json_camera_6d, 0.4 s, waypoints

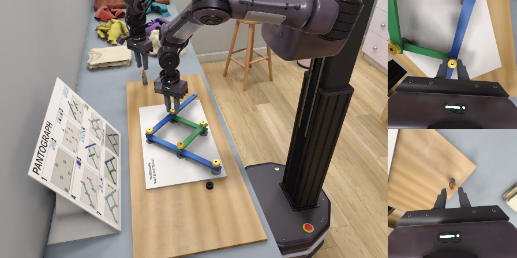R -221 -274 1384, 3 78 63, -77 -38 51, 29. L -77 -73 1179, 3 77 63, -91 -24 34, 23. Base. Camera 1541, -3 -77 -63
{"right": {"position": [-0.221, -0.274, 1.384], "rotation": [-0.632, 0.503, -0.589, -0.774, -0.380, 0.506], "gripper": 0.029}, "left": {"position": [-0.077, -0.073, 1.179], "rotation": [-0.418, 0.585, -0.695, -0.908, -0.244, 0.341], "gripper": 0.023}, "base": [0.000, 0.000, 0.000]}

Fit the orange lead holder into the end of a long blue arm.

{"right": {"position": [-0.220, -0.256, 1.399], "rotation": [-0.632, 0.504, -0.589, -0.774, -0.380, 0.506], "gripper": 0.029}, "left": {"position": [-0.077, -0.073, 1.179], "rotation": [-0.430, 0.582, -0.690, -0.902, -0.250, 0.350], "gripper": 0.000}, "base": [0.000, 0.000, 0.000]}
